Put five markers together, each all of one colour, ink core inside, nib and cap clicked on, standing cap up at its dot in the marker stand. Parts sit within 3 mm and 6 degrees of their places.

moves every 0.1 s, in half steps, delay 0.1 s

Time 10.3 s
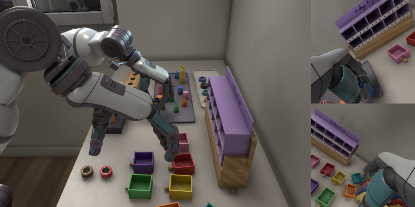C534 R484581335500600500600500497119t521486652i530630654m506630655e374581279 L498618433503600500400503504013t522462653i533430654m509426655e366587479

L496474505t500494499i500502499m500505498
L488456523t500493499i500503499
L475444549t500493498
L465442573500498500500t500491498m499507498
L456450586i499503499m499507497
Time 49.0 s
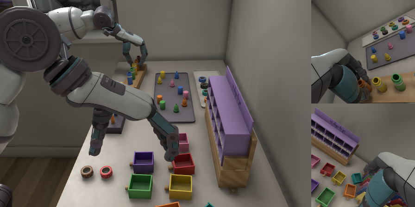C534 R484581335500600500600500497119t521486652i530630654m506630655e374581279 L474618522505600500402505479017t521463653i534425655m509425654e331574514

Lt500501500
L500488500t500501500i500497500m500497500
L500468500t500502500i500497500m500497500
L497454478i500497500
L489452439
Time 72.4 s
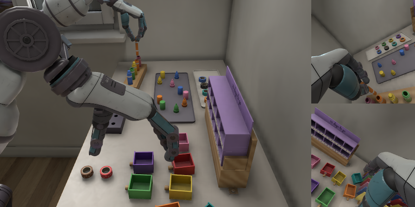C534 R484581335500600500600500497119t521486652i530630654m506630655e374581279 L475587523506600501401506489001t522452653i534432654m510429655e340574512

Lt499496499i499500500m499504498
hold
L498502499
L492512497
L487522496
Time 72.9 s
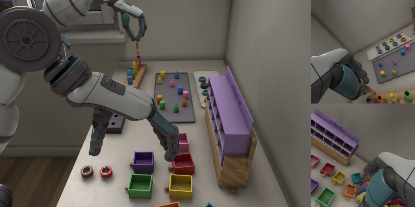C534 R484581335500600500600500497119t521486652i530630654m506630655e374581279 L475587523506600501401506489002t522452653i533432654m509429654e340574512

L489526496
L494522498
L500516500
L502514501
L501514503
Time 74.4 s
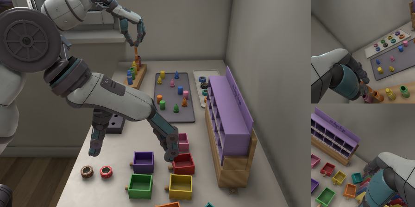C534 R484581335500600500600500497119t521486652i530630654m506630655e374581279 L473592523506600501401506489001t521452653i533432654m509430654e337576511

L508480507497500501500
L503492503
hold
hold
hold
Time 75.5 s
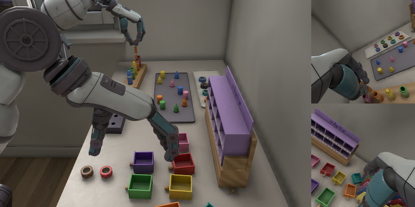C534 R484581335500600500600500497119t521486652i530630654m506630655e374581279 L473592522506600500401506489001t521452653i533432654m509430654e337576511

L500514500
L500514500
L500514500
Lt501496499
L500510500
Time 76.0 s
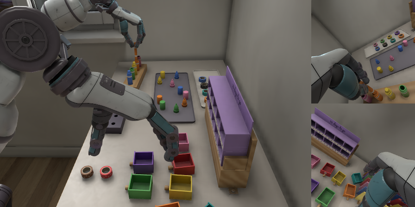C534 R484581334500600500600500497119t521486652i530630654m506630655e374581279 L473595522506600501401506489001t521452653i533432654m509430655e336577510

hold
hold
L500492500e505502497
L502474501
L507464504
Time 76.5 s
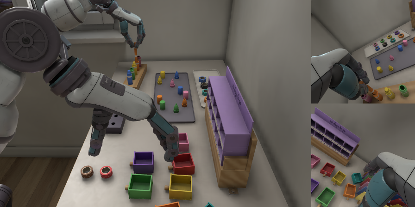C534 R484581335500600500600500497119t521486652i530630654m506630655e374581279 L473594522506600501401506489001t521452653i533432655m509430655e336577510

L510462508
L508478507
hold
hold
hold
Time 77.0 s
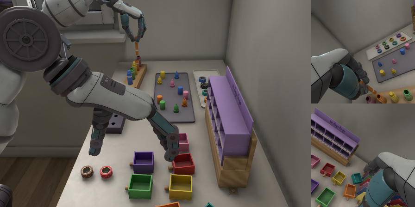C534 R484581335500600500600500497119t521486652i530630654m506630655e374581279 L474588524505600501401505489001t521451653i533431655m509430655e339575512

hold
L494514498
L492528499
L492534499
L497524501
L499516502
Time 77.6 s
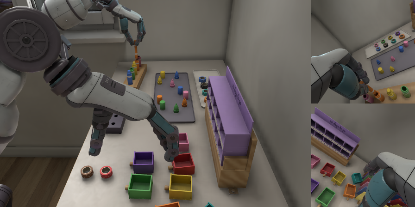C534 R484581335500600500600500497119t521486652i530630654m506630655e374581279 L473593523506600500401506489001t521451653i533431655m509430655e337576511

L500514500
L500516500
L500516500
hold
hold
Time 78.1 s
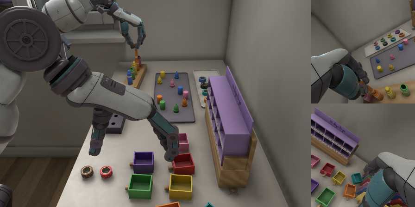C534 R484581335500600500600500497119t521486652i530630654m506630655e374581279 L473596524505600501401506489001t521451653i533431655m509430655e337577510

hold
L499514496504500499500
L498528493507500498500
L497548491509500499500
L497554495507500498500
L499556497
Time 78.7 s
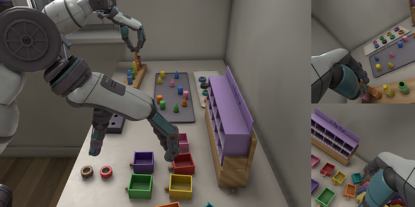C534 R484581335500600500600500497119t521486652i530630654m506630655e374581279 L473601523506600504401507489001t521451653i533431655m509430655e335579508

L500548500
L500536500
L500524500t500497499
L500512500t500499499i500500499m500501499
Lt500504500i500496500m500498500
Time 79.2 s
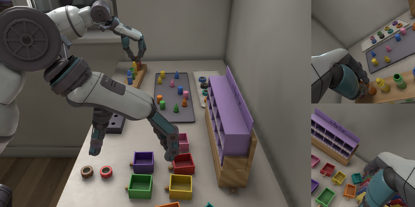C534 R484581335500600500600500497119t521486652i530630654m506630655e374581279 L473612522507600506401507489001t521452653i534431655m509430655e333582505

Lt500507500i500494500m500496500
Lm500496500
Lt500504500i500495501m501496500
L500502500
Li500499500m501497501
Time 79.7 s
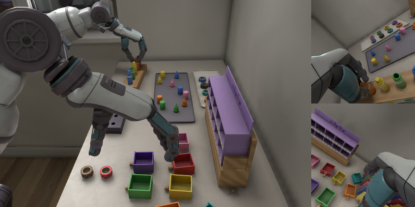C534 R484581335500600500600500497119t521486652i530630654m506630655e374581279 L473613522507600506401507489012t521458653i534425655m509427654e332582505

Li500501500m500497501
Lt500502500i500499500m500496501
L499494489t500505500i500496500m500492501
L496484473t500508500i500492500m500492500
L490478442i500494500m500495500
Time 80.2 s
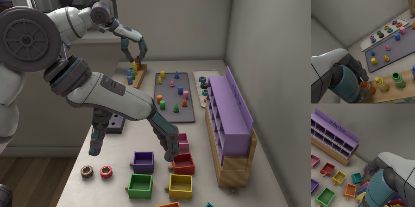C534 R484581335500600500600500497119t521486652i530630654m506630655e374581279 L473613522507600506401507489019t521461653i533423655m509421655e332582505

L484480415m500499500
L483484395497502501500e493528464
L482486391
L483490389
L482492391497500501500
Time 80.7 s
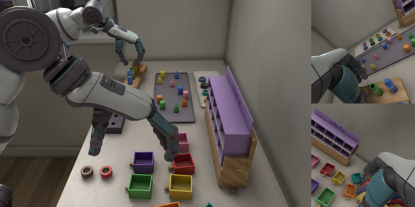C534 R484581335500600500600500497119t521486652i530630654m506630655e374581279 L470608501507600505401507490030t521467653i534417655m509417655e330587498

L482492391
L482492391497502501500
L483492389497502501500
L480494390497502501500
L480492390497502501500
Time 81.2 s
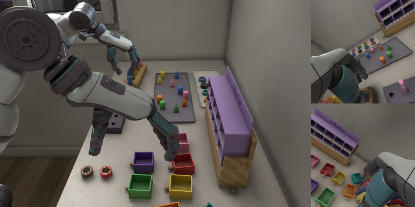C534 R484581335500600500600500497119t521486652i530630654m506630655e374581279 L465606474506600504401507490030t521467653i534417655m509417655e330593488

L482490391497502501500
L483488399
L486488411497500501500
L489488431497502501500
L493490453
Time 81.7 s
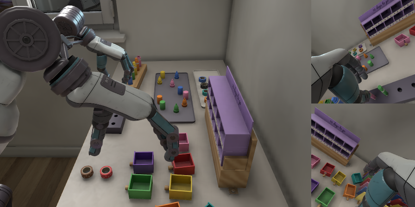C534 R484581335500600500600500497119t521486652i530630654m506630655e374581279 L461603448506600502401506491030t521467653i534417655m509417655e332599476

L495496477497500501500
hold
L500500500
hold
hold
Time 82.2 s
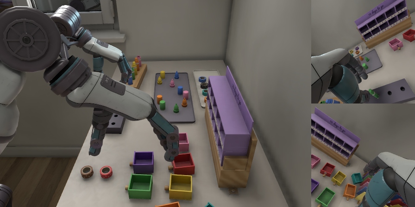C534 R484581335500600500600500497119t521486652i530630654m506630655e374581279 L460602441505600501401505491030t521467653i534417655m509417655e333600472

L500512500t500497500i500503500m500503500
L498524499t500495500i500506500m500505500
L498538499m500505500
L498544499t500496500i500504500m500504500
L500542500t500499500m500501500
L500536500t500498499i500502499m500502499
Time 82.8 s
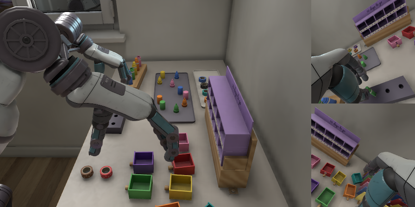C534 R484581335500600500600500497119t521486652i530630654m506630655e374581279 L460608441505600500401505491019t521462653i534423655m509422655e330601472

L500522500t500499500i500504500m500503500
L500514500t500497500i500505500m500505500
hold
L500502500t500497501i500506500m500505500
Lt500497500i500505500m500505500
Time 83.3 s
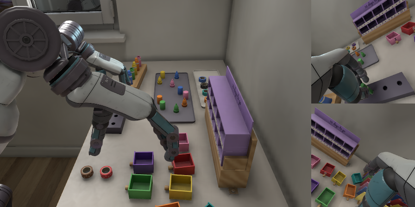C534 R484581335500600500600500497119t521486652i530630654m506630655e374581279 L460614441505600501401505491011t522459653i534429655m509427654e328601471

Lt500496500i500506500m500505500
Lt500495500m500505500
Lt500498499i500501499m499501499
Lt500497499i499501499m499501499
L500490500
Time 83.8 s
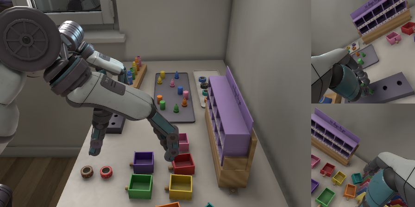C534 R484581335500600500600500497119t521486652i530630654m506630655e374581279 L460614441505600500401505491002t522456654i534435655m509432655e328601471

L500470500t500495499i500502500m500504499
L503438505
L504412514
L509402537
L514410564500498500500
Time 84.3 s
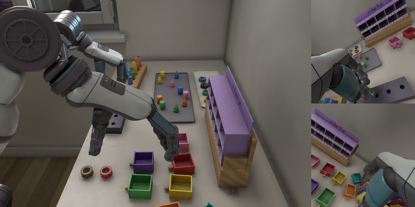C534 R484581335500600500600500497119t521486652i530630654m506630655e374581279 L460603442506600500401506491001t522455653i534435655m509432655e332600473

L519430589
L520448604499498502500
L521464613499498502500
L524476618500496500500
L524486618
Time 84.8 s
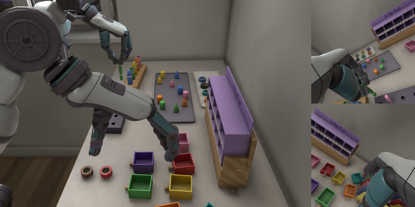C534 R484581335500600500600500497119t521486652i530630654m506630655e374581279 L464586464505600500401505489001t522455653i534436655m509432655e341593485

L524494618
L523500613502498501500
L520508604502496501500
L516512584e498486518
L512512559501498498500
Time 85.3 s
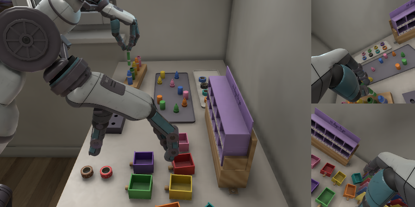C534 R484581335500600500600500497119t521486652i530630654m506630655e374581279 L470585492505600501401505487001t522455653i534436655m509432655e341587496

L506508534
L502506513
hold
hold
hold
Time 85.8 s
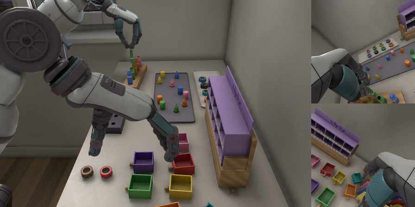C534 R484581335500600500600500497119t521486652i530630654m506630655e374581279 L471587501506600501401506487001t522455653i534436655m509432655e341585497

L495512496
L492522493t499496499
L494528494
L497522497
L501516498
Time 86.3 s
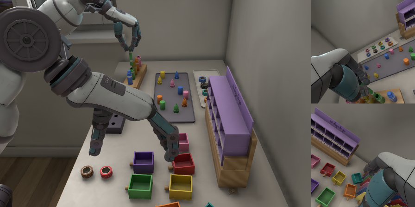C534 R484581335500600500600500497119t521486652i530630654m506630655e374581279 L470590500505600501401506486001t522456653i534436655m509433655e338587496

L500514500
L500514500
L500516500
hold
hold
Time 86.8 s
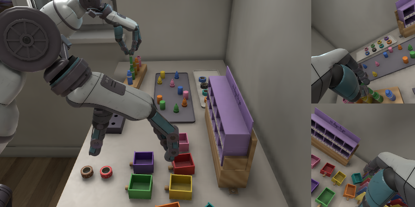C534 R484581335500600500600500497119t521486652i530630654m506630655e374581279 L470594500506600501401506486001t522456653i534436655m509433655e337588495

hold
hold
L498514499501500498500
L498528499
L496546499501500498500
L498552499501500496500
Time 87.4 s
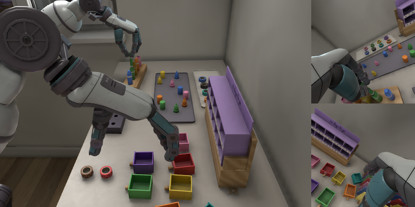C534 R484581335500600500600500497119t521486652i530630654m506630655e374581279 L470597499506600501401506486001t522456653i534436655m509433655e335588494

L498556499
L498552499
L500534500
L500522500t499497499m500503499
L500512500t500499500i500501500m500501500
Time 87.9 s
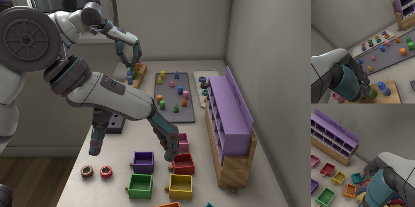C534 R484581335500600500600500497119t521486652i530630654m506630655e374581279 L470609499508600502401508487001t522456653i534436655m509433655e331591491

Lt500501500i500499500m500499500
hold
Lt500501500i500498500m500498500
L500504500t500501500i500498500
Lt500503500i500496500m500496501
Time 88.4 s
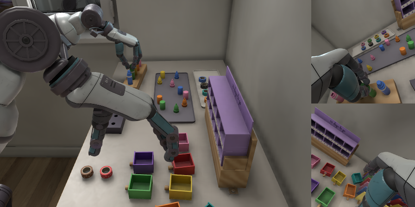C534 R484581335500600500600500497119t521486652i530630654m506630655e374581279 L470610499508600502401508487004t522457654i534435655m509432655e331591491

Lt500505500i500491500m500491501
Lt500503500i500491500m500490501
Lt500498500i500497500m500498500
L499490491t500500499i500497500m500499499
L496480475t500504499i500495500m500497499
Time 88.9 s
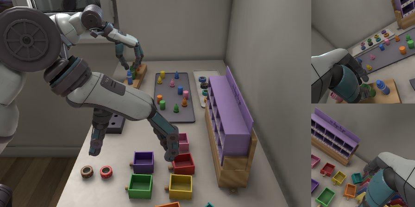C534 R484581335500600500600500497119t521486652i530630654m506630655e374581279 L470611499508600502401508487016t522461654i534426654m509423655e330591491

L489476446t500509500i500491500m500492500
L484480416499500502500t500507500
L480486396t500503500
L479488392
L478490389499500502500e501526446
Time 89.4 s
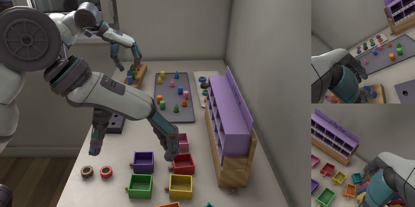C534 R484581335500600500600500497119t521486652i530630654m506630655e374581279 L467606485508600502401508486030t522467653i534417654m509417655e330594486

L479490392
L481488399499500504500
L483486412
L488486435
L491488457
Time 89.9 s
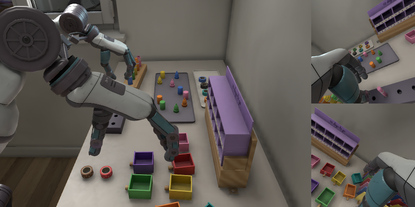C534 R484581335500600500600500497119t521486652i530630654m506630655e374581279 L462603459506600501401506486030t522467653i534417654m509416655e331600473

L496492480
L498496493
hold
hold
L500512500t500499500i500501500m500502499
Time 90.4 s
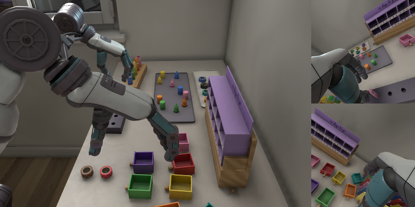C534 R484581335500600500600500497119t521486652i530630654m506630655e374581279 L461602453506600501401506486030t522467653i534417654m509416655e332601471

L499524497t500495500i500504500m500505499
L499540497i500505500m500505500
L498544499i500505500m500504500
L498544499t500497500i500504500m500503500
L500536500t499500500i500501500m500501500
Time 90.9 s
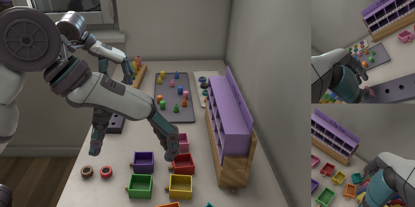C534 R484581335500600500600500497119t521486652i530630654m506630655e374581279 L461610453505600501401505486020t522463653i534422655m509422654e329601470

L500522500t500498500i500501500m500501500
L500514500t500499500i500503500m500502500
Lt500496500i500505500m500504500
Lt500496500i500505500m500504500
Lt500496500i500505500m500504500
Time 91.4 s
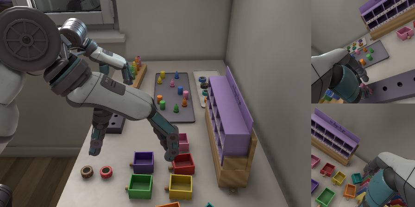C534 R484581335500600500600500497119t521486652i530630654m506630655e374581279 L461614453505600501401506486013t522459653i534427655m509426654e326602469

Lt500496500i500505500m500504500
Li500506500m500505500
Lt500496500i500505500m500505500
Lt500499500i500501500m500500499
L500490500t500497499i499500499m500500499
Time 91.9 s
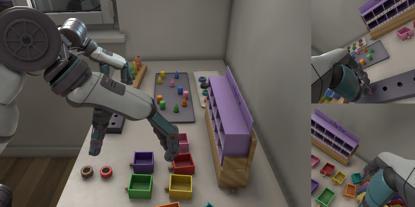C534 R484581335500600500600500497119t521486652i530630654m506630655e374581279 L461614453506600501401506486002t522456653i534435655m509431655e326602469

L500470500
L501438503t499496499i500502499m500504499
L504410508
L509404530
L514422566
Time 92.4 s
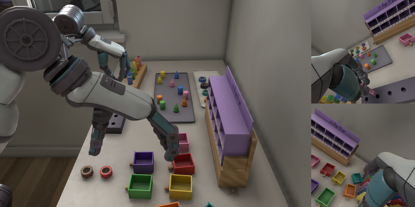C534 R484581335500600500600500497119t521486652i530630654m506630655e374581279 L461600454506600501401506486001t522455653i534436654m509431654e331601471

L519446595499498502500
L522462611
L523472613
L524478616
L525480614
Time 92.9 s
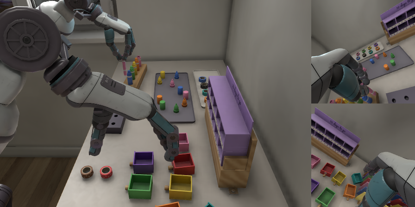C534 R484581335500600500600500497119t521486652i530630654m506630655e374581279 L466589478505600501401505486001t522455653i534436654m509431655e339594483

L524484616
L524490616
L524492618
L524494616e515472537
L522498615
